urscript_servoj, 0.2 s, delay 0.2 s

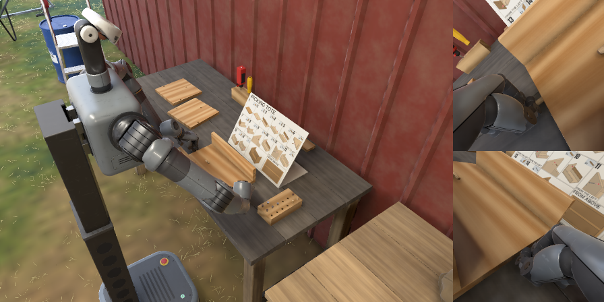R joints 36 38 -88 60 -35 4 118, 505 -93 773, -13 21 -97, 86 50 0, 0, tips 37 63 103, 25 43 64, 6 40 64, -13 37 60. L joints 37 61 -104 81 -20 -32 129, 469 324 778, 0 5 -100, -100 -9 0, 0, tips 37 -63 102, 25 -42 64, 6 -40 65, -13 -37 59. Torso joints 838. Base. Camera -117 -1048 2048, 38 65 -66, 86 -51 -1
servoj([0.6243, 0.6585, -1.5365, 1.0498, -0.6160, 0.0725, 2.0586]) # right
rq_move(255) # right
set_thumb([0.037, 0.063, 0.103]) # right
set_index([0.025, 0.043, 0.064]) # right
set_middle([0.006, 0.040, 0.064]) # right
set_ring([-0.013, 0.037, 0.060]) # right
servoj([0.6493, 1.0568, -1.8131, 1.4172, -0.3566, -0.5640, 2.2513]) # left
rq_move(255) # left
set_thumb([0.037, -0.063, 0.102]) # left
set_index([0.025, -0.042, 0.064]) # left
set_middle([0.006, -0.040, 0.065]) # left
set_ring([-0.013, -0.037, 0.059]) # left
set_torso([0.838])
set_base([0.000, 0.000, 0.0000])

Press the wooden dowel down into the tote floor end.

servoj([0.6397, 0.6408, -1.5596, 1.0471, -0.6107, 0.0580, 2.0742]) # right
set_thumb([0.036, 0.065, 0.102]) # right
servoj([0.6746, 1.0359, -1.8398, 1.4311, -0.3289, -0.5889, 2.2441]) # left
set_thumb([0.036, -0.065, 0.101]) # left
set_index([0.025, -0.043, 0.064]) # left
set_middle([0.006, -0.041, 0.064]) # left
set_ring([-0.013, -0.037, 0.060]) # left
set_base([0.000, 0.000, 0.0004])
